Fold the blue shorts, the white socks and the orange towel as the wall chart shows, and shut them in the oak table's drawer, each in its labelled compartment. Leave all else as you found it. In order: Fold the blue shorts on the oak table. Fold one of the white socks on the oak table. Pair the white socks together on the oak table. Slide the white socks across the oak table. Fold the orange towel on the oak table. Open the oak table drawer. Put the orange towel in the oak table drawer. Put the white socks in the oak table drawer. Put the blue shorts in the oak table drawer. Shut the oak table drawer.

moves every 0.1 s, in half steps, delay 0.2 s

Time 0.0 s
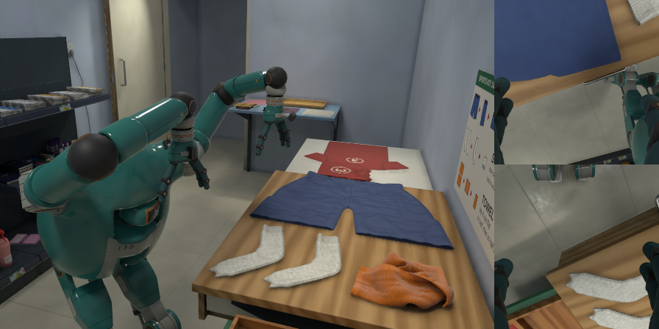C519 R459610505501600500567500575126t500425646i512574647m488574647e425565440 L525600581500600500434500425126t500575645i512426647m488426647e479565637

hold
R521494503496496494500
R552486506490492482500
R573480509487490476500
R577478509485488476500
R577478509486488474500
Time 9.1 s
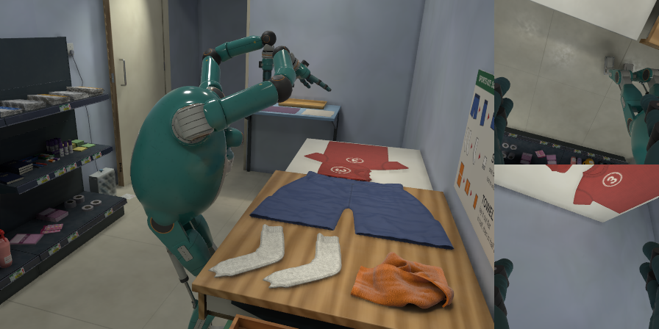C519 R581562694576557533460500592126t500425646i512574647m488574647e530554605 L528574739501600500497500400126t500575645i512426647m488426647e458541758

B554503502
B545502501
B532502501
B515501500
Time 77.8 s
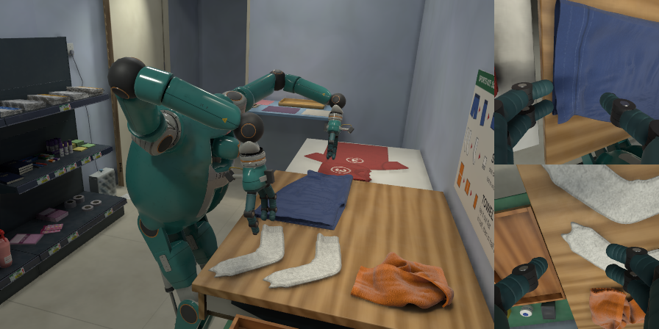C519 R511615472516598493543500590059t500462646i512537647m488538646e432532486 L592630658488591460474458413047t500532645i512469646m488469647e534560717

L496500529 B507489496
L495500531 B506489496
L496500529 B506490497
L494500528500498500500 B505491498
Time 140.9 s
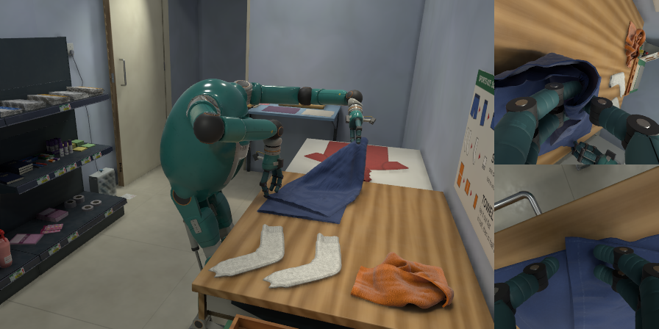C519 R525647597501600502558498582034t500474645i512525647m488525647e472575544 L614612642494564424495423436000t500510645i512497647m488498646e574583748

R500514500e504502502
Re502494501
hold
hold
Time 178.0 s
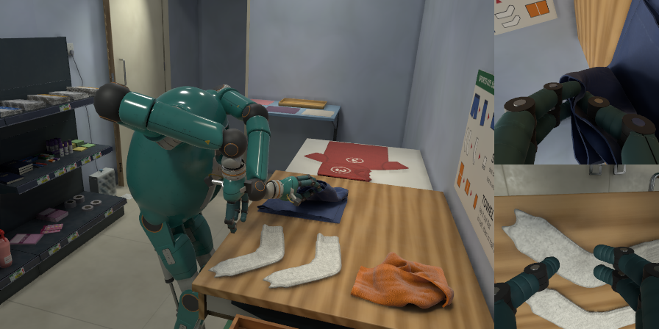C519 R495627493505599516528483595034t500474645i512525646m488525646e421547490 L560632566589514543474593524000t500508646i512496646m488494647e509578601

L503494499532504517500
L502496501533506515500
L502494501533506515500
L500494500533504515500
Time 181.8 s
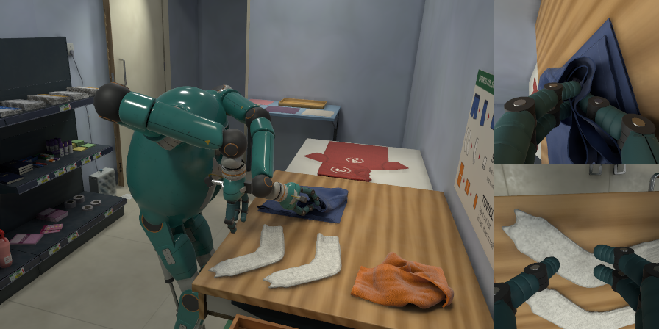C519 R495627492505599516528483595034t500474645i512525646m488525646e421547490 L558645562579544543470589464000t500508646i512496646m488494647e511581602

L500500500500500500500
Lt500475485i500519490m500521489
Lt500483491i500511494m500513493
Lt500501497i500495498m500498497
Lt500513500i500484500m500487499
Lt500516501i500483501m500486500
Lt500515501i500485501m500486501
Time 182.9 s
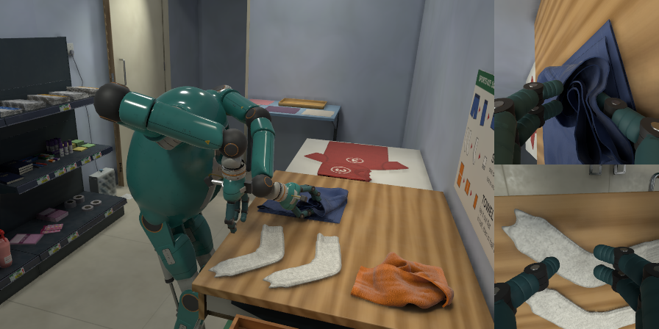C519 R495627493505599516528483595034t500474645i512525646m488525646e421547490 L558645562579544542471588461029t500524645i512478646m488478646e511581602

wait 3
L491498496
L482496492
L479492488
L481492489
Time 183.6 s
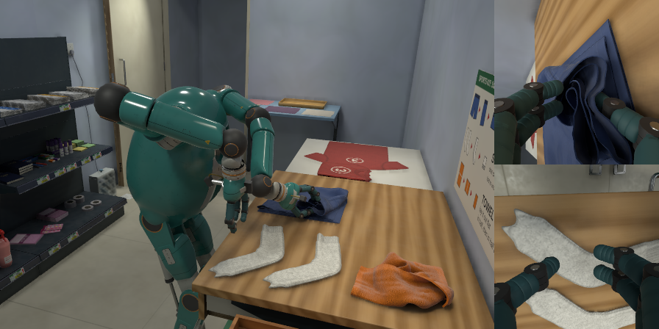C519 R495627493505599516528483595034t500474645i512525646m488525646e421547490 L557645561579544542471588462027t500523645i512479646m488479646e511581602

L479494488
L477494487
L479492488e496516498
L481492489498500499500e509520504
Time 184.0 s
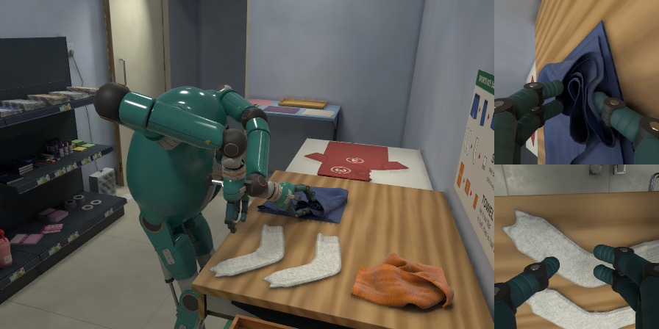C519 R495627493505599516528483595034t500474645i512525646m488525646e421547490 L552643559579545542471588461027t500523645i512479646m488479646e508582601

L484484493487498501500e521496507
L484470491475494502500e528466511
L486462492471494502500e529452513
L484468493470494504500
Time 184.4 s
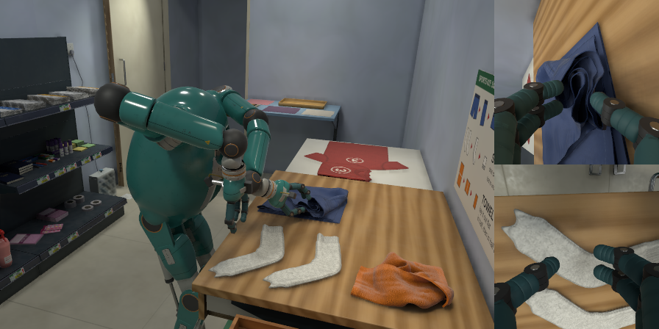C519 R495627493505599516528483595034t500474645i512525646m488525646e421547490 L548640557578547540472585455027t500522645i512479646m488479646e509583601

L486464492468494503500
L484468491470492504500e519454515
L484466491470492504500e514448513
L484466493470494504500
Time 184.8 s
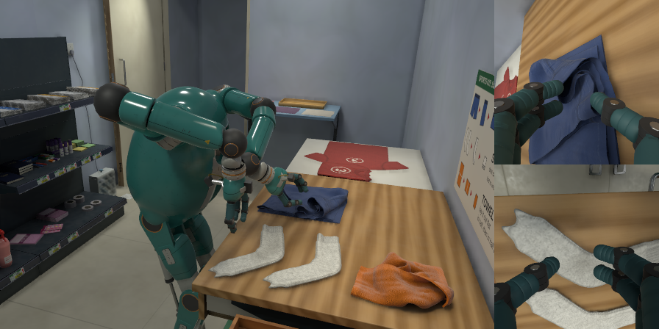C519 R495627493505599516528483595034t500474645i512525646m488525646e421547490 L545633555575558532472572436027t500522645i512479646m488479646e515573605

L485466493470494504500
L487468494472494503500
L491480496482496501500
hold
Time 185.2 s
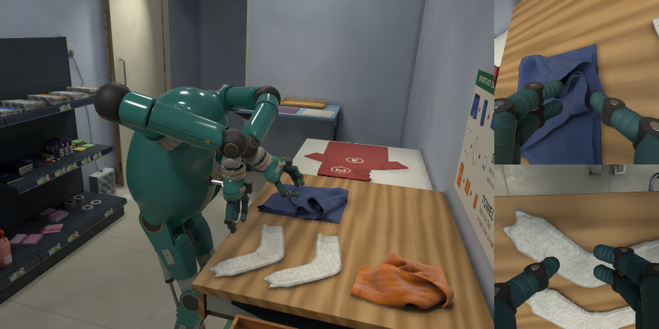C519 R495627492505599516528483595034t500474645i512525646m488525646e421547490 L542627553573565523474557422027t500522645i512479646m488479646e519563608

hold
hold
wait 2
L508510526490506507500t500495500i500504500m500505500
L514520550481514513500
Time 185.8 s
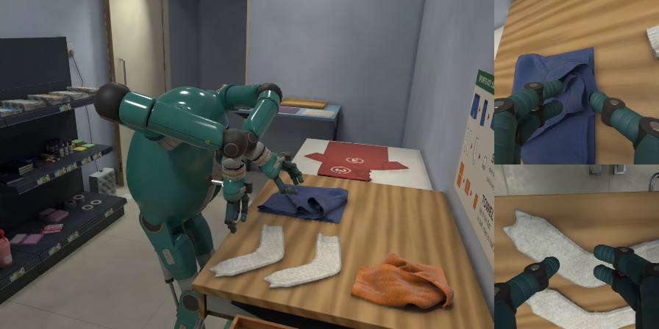C519 R495627492505599516528483595034t500474645i512525646m488525646e421547490 L541624552572567519475550417027t500522645i512479646m488479646e521561609

L517522565477518518500i500504500
L514522566477518518500t500494498i500504499m500504499
L513522563477516518500t500499500i500502500m500501500
L512524560477516516500t500495498i500503499m500504499
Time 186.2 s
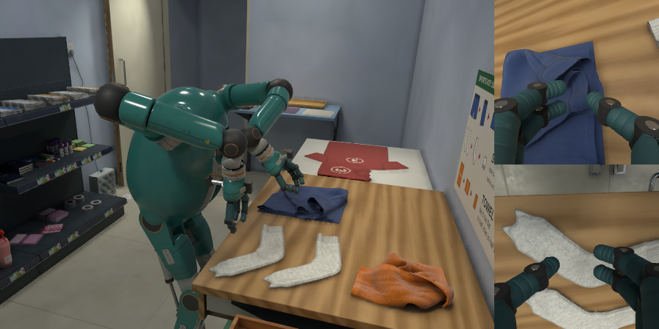C519 R495627493505599516528483595034t500474645i512525646m488525646e421547490 L543628560568574505464538415018t500518645i512482646m488483646e533558622

L514524561479516517500t500502501i500500501m500500501
L513524563478518519500
L514524561477518516500
L513524559478516514500
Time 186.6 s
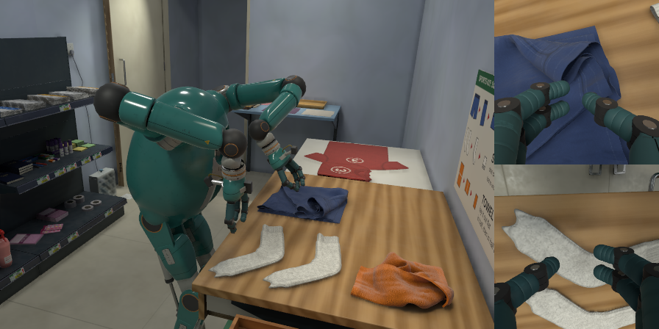C519 R495627492505599516528483595034t500474645i512525646m488525646e421547490 L546632573557580483450518415012t500514644i512485646m488486646e547558644

L508514536487510509500
hold
hold
hold
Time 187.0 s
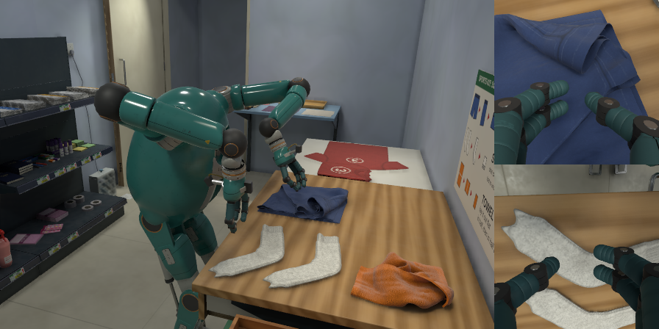C519 R495627493505599516528483595034t500474645i512525646m488525646e421547490 L548637584546582466440500420016t500517645i512484647m488484647e554562667

hold
B502497500
B506491500
B510483499
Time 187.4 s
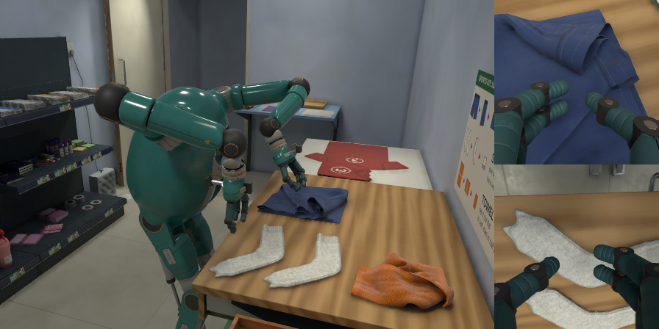C519 R495627492505599516528483595034t500474645i512525646m488525646e421547490 L548637584546582466440500420016t500517645i512484647m488484647e554562667

B514476499
B516471499
B518468499
B519466499
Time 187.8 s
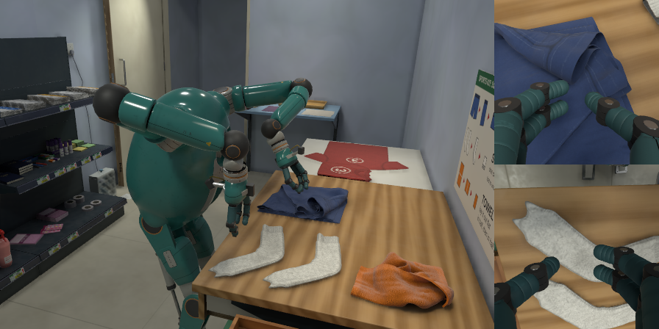C519 R497626486505599516528483595034t500474645i512525646m488525646e423547483 L550637577546582466440500420016t500517645i512484647m488484647e556562659

B520466499
B520467499
B518470499
B515474499
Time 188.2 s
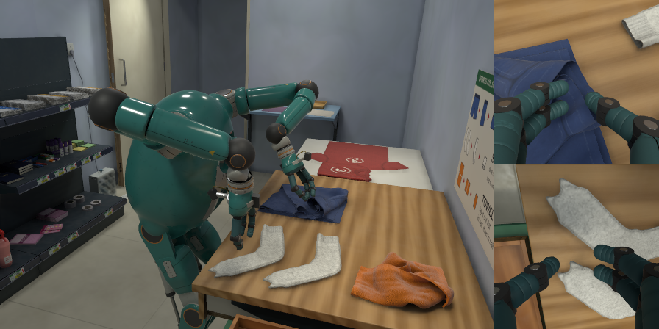C519 R500627469505599516528483594034t500474645i512525646m488525646e426547467 L553637560546582466440500420016t500517645i512484647m488484647e560562643

B511480500
B508486500
hold
hold
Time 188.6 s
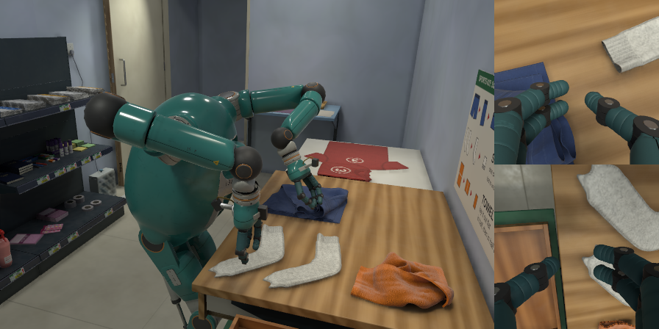C519 R503627457505599516528483594034t500474645i512525646m488525646e429547454 L556637548546582466439501420016t500517645i512484647m488484647e563562630

hold
hold
hold
L501502498
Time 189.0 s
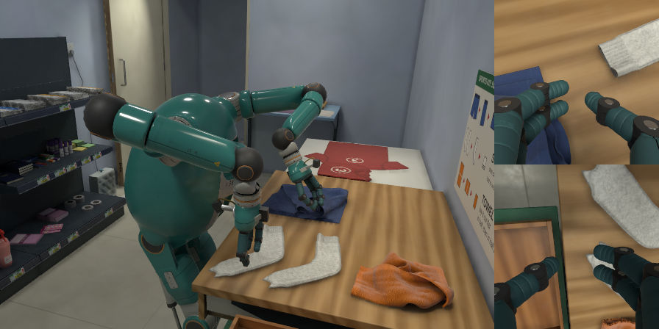C519 R503627455505599516528483594034t500474645i512525646m488525646e430547453 L557637546546582465439500420016t500517645i512484647m488484647e563562628

hold
hold
hold
hold
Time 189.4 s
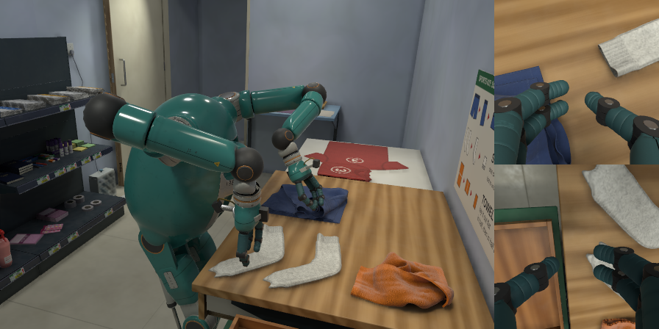C519 R504627455505599516528483594034t500474645i512525646m488525646e430547453 L557637546546582466439500420016t500517645i512484647m488484647e564562628

L501500513501488507500t500505500i500495500m500494500
L501498527502474516500t500514500i500486500m500486500
L503498532503470519500
L504498530503470519500
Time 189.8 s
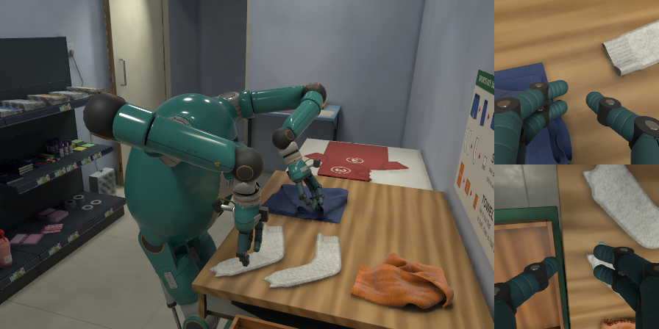C519 R503627455505599516528483594034t500474645i512525646m488525646e430547453 L557637548545584469444499417021t500520646i512482647m488481647e564562629

L503498532503468519500
L503496532503468519500
L505498533503470519500
L503498532503470519500
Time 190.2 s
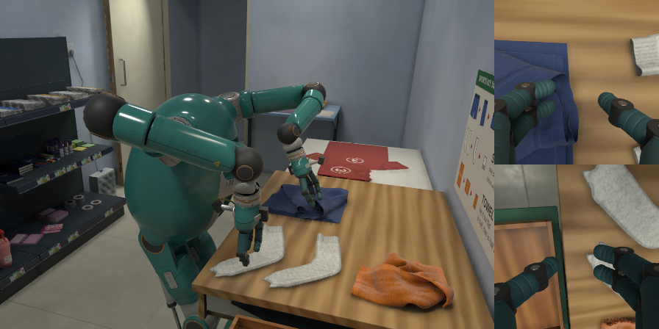C519 R503627455505599516528483594034t500474645i512525646m488525646e430547453 L557636555539590480465494406043t500531645i512470647m488471647e564562632

L503498532503470519500
L503498532503470519500
L503498532503470519500e499496526
L503498532503468519500e498496523
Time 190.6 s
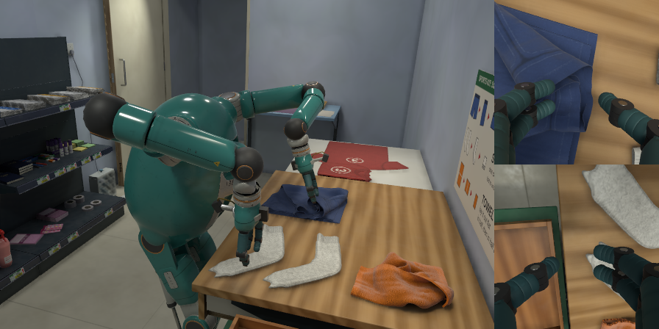C519 R503627455505599516528483594034t500474645i512525646m488525646e430547453 L558636562529595489488492401043t500531645i512470647m488470647e564562638

L506498531503470519500e498500528
L505500533502470521500e498502530
L505500533503470519500
L503500532503470519500
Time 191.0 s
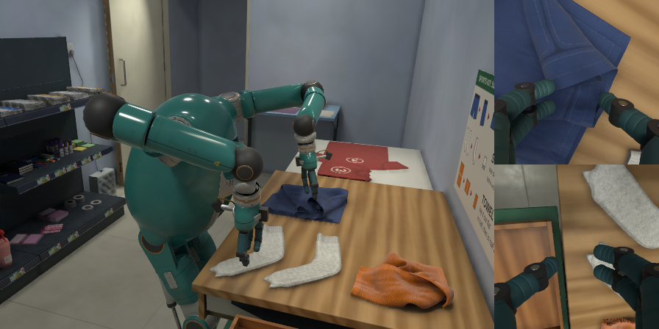C519 R503627455505599516528483594034t500474645i512525646m488525646e429547453 L558636568519598495509493401043t500531645i512470647m488470647e564562643

L503498532503470519500
L504498530503472519500
L503498519501482512500
L501500507
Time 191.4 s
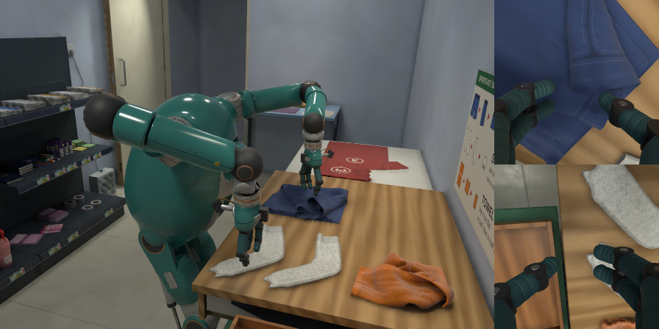C519 R503627455505599516528483594034t500474645i512525646m488525646e430547453 L559636576503600499535498406043t500531645i512470647m488470647e563563650

hold
hold
L505510498491500496500
L512518499482500492500
L516520498478500490500
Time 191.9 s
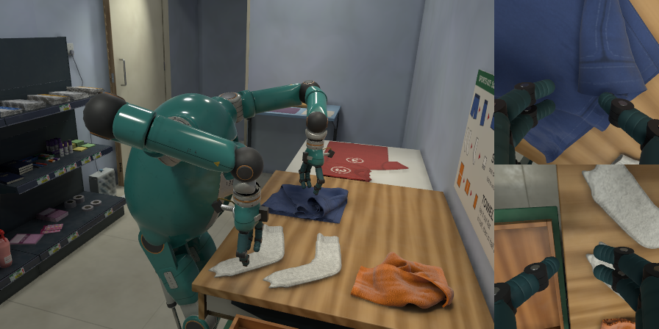C519 R503627455505599516528483594034t500474645i512525646m488525646e430547453 L559636578500600500540500408043t500531645i512470647m488470647e563563652

L514520498478500490500
L510520498
L504518500495500498500
L500516500
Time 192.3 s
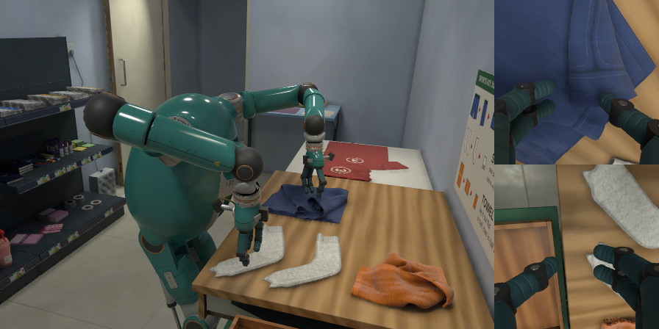C519 R503627455505599516528483594034t500474645i512525646m488525646e430547453 L562639577506599488539486409044t500531645i512470647m488470647e561567659

L499518502
L500518500
L500516500
hold
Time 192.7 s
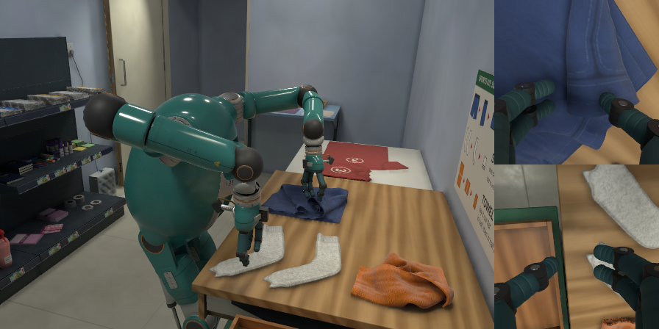C519 R503627455505599516528483594034t500474645i512525646m488525646e430547453 L563643577507598483539482410044t500531645i512470647m488470647e561569661

L500504500
hold
L500500500
Lt500496500i500505500m500505500
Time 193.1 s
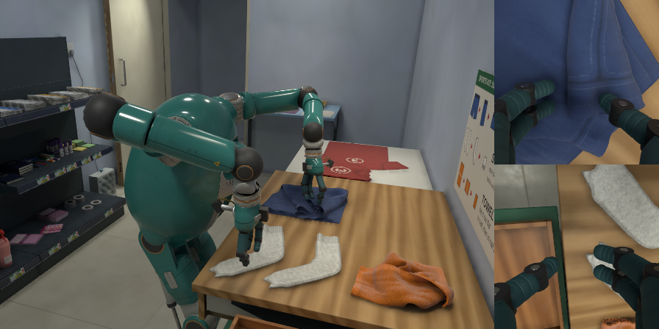C519 R503627455505599516528483594034t500474645i512525646m488525646e430547453 L563646577507598483539482410044t500531645i512470647m488470647e562570660

L501498498498500499500t500495500i500506500m500506500
L502500495496500498500t500495500i500506500m500506500
L502500495495500498500t500495500i500506500m500506500
L502500495495500498500t500495500i500506500m500506500
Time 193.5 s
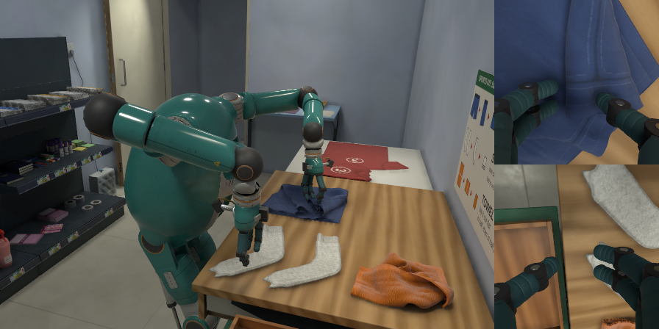C519 R503627455505599516528483594034t500474645i512525646m488525646e430547453 L563645577508598482539481410035t500527645i512475647m488475647e562570660

L502500495495500498500t500495500i500506500m500506500
L502502495493500497500t500495500i500506500m500506500
L502502495491500496500t500495500i500506500m500506500
L502500496490500498500t500495500i500506499m500506499
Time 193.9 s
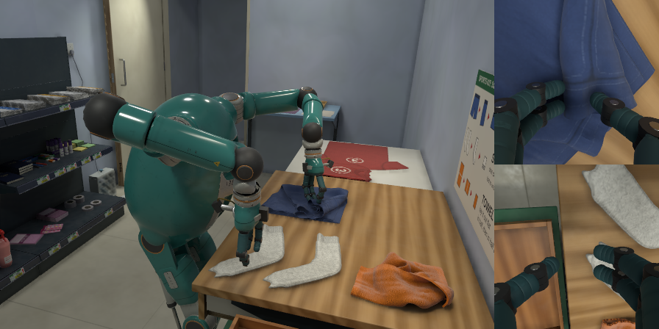C519 R503627455505599516528483594034t500474645i512525646m488525646e430547453 L563645575510597478538476411023t500521645i512481647m488481647e561571661

L502500496492500499500t500495500i500506499m500506499
L502502495495500498500t500495500i500506500m500506500
L503502493t500495500i500505500m500505500
L503500493t500495500i500505500m500505500
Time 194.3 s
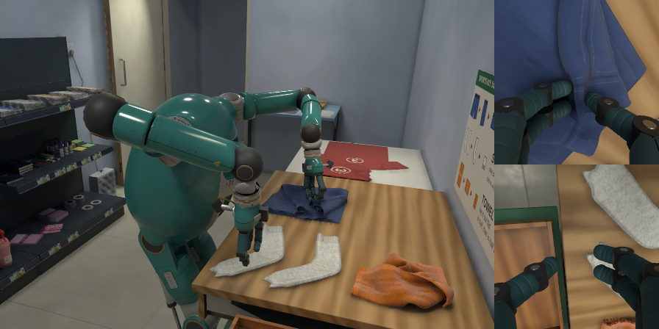C519 R503627455505599516528483594034t500474645i512525646m488525646e430547453 L564646574511596473538471412012t500516646i512487647m488487647e561572664

L502498495t500494500i500506500m500506500
L502500495t500494500i500506500m500506500
L502500496t500493499i500507499m500507499
Lt500498499i500508499m500507499
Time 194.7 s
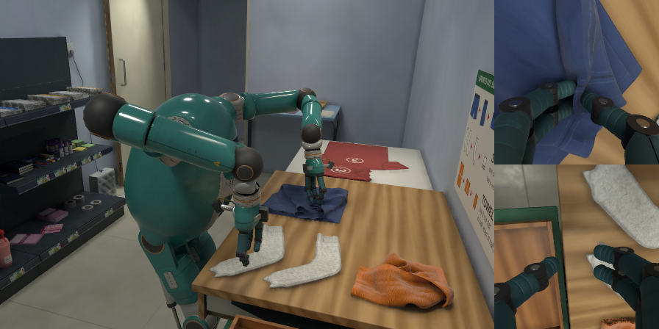C519 R503627455505599516528483594034t500474645i512525646m488525646e430547453 L564646573512595472538469413003t500512647i512492648m488492648e561572663

L501498498t500486494i500511495m500510495
Lt500476488i500518491m500517491
Lt500469482i500522487m500522487
hold
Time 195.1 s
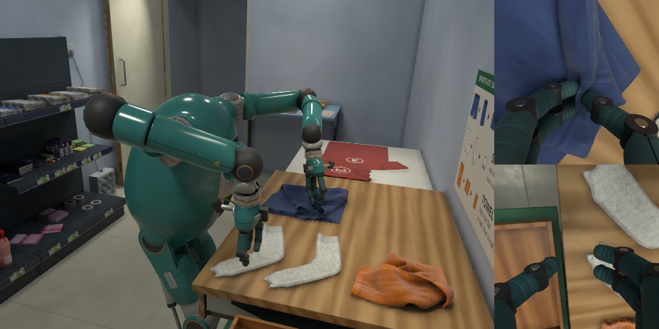C519 R503627455505599516528483594034t500474645i512525646m488525646e430547453 L565645572512595472538469413000t500512647i512494648m488496648e561572663

hold
Lt500471483
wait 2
L502492495507492503500
L507484490514486508500
L510478487517484510500
L509478489519482511500
L509478489519482511500e507478450
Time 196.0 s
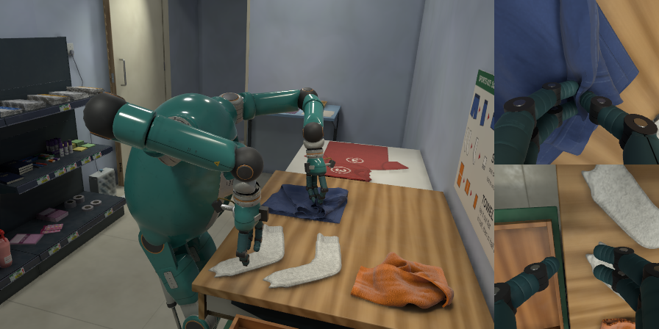C519 R503627455505599516528483594034t500474645i512525646m488525646e430547453 L565644572511597477543475413000t500511647i512494648m488496647e562571659

L509478489519482511500
L510480487517482510500
L510482487517482512500
L514488484514480513500
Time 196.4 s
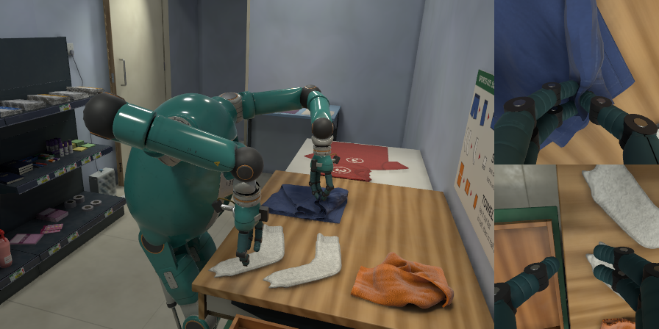C519 R503627455505599516528483594034t500474645i512525646m488525646e430547453 L567640570506599490554489417000t500511647i512494648m488496647e564567649

L519494482510476511500
L520498480507474510500
L520500480506472511500
L520500480506472511500
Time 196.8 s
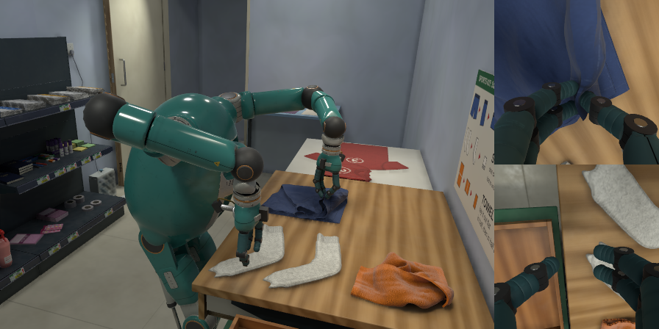C519 R503627455505599516528483594034t500474645i512525646m488525646e430547453 L569637567497600502566503425000t500511647i512494648m488496647e565566640

L520500480506474511500
L520500480508474512500
L520502480508474512500
L521512483509476515500
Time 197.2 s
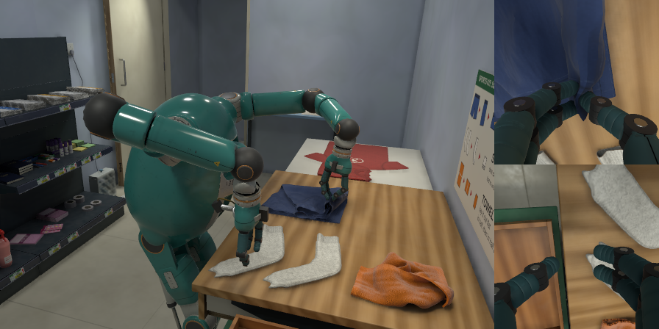C519 R503627455505599516528483594034t500474645i512525646m488525646e430547453 L574637563487599505580514442000t500511647i512494648m488496647e565568633

L521520483510480516500
L521526483510482516500
L521526483510482516500
L521526483511482518500
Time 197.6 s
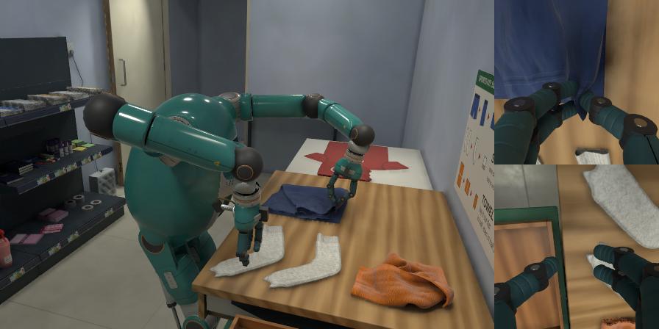C519 R503627455505599516528483594034t500474645i512525646m488525646e430547453 L578639559474596508587527458000t500511647i512494648m488496647e564572623

L518522484510484516500
L511514490507490510500
hold
hold
